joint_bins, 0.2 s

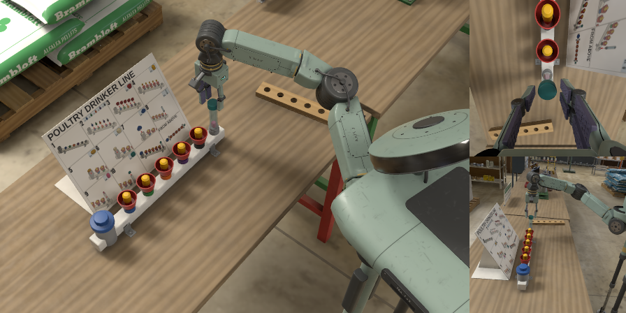R joints 30 111 -83 70 -72 103 -62, 808 78 192, 0 0 -100, 96 26 0, 45. Torso joints 591. Base. Camera -235 739 1528, 50 -35 -79, -58 -82 0

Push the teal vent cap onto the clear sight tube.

128 134 132 124 132 134 127 181 128 128 128 128
